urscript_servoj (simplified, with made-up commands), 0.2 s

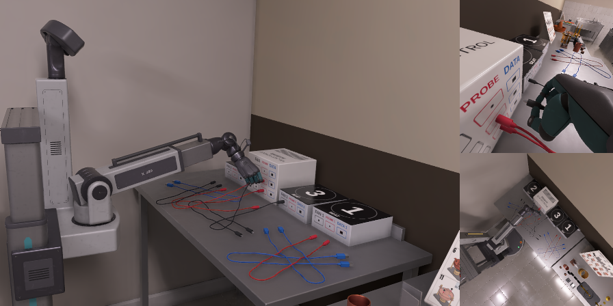R joints -9 101 124 -37 -80 104, 748 -1 92, 45 8 -89, 8 -100 -5, 0, tips 17 36 104, 19 58 103, 7 32 70, -8 28 64, -17 31 57. Torso joints 452. Base. Camera -127 -1646 683, 40 89 -24, 92 -40 3
servoj([-0.1555, 1.7650, 0.124, -0.6428, -1.3959, 1.8130])
rq_move(255)
set_thumb([0.017, 0.036, 0.104])
set_index([0.019, 0.058, 0.103])
set_middle([0.007, 0.032, 0.070])
set_ring([-0.008, 0.028, 0.064])
set_little([-0.017, 0.031, 0.057])
set_torso([0.452])
set_base([0.000, 0.000, 0.0000])

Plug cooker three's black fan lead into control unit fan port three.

servoj([-0.2362, 1.7654, 0.130, -0.6656, -1.4480, 1.8643])
rq_move(254)
set_thumb([0.020, 0.051, 0.095])
set_index([0.022, 0.044, 0.094])
set_middle([0.007, 0.032, 0.071])
set_ring([-0.008, 0.028, 0.063])
set_little([-0.016, 0.031, 0.058])
set_base([0.000, 0.000, 0.0001])
